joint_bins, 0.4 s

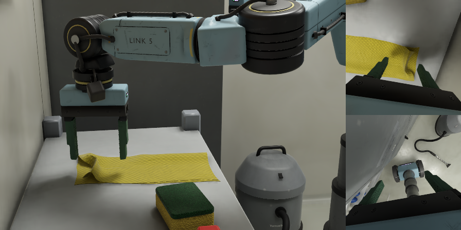R joints 88 13 -78 105 -89 102 -87, 357 12 1133, 0 0 -100, 0 -100 0, 110. L joints -29 76 31 83 78 -90 112, 292 654 1004, -1 0 -100, 81 59 -1, 78. Torso joints 391. Camera -294 1190 1314, 59 -76 -29, -79 -61 -1

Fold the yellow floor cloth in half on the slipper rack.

128 128 128 128 128 128 128 255 127 121 124 142 121 134 156 139 128
